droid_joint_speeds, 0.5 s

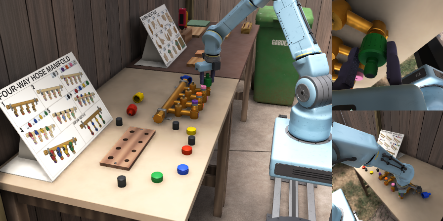R joints 51 33 31 111 -38 49 -152, 478 -219 69, 1 0 -100, -71 -70 -1, 43. Torso joints 494. Camera 204 1311 662, 27 -86 -44, -95 -30 0

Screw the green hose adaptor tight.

[0.00, 0.00, 0.00, 0.00, 0.00, 0.00, -0.01, 0.61, 0.000]
